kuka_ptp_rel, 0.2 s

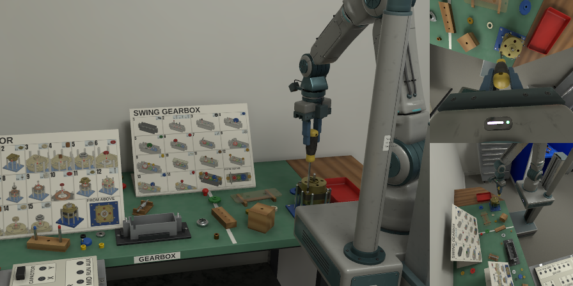R joints -24 10 -12 125 1 47 -13, 415 81 268, -5 -3 -100, 41 -91 1, 31. Torso joints 598. Base. Camera -1018 715 846, 91 -21 -36, -22 -97 2

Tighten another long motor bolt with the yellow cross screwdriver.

PTP_REL {A1 -1.68, A2 0.15, A3 -2.84, A4 -0.11, A5 2.31, A6 0.55, A7 22.26}
GRIP(21.9)
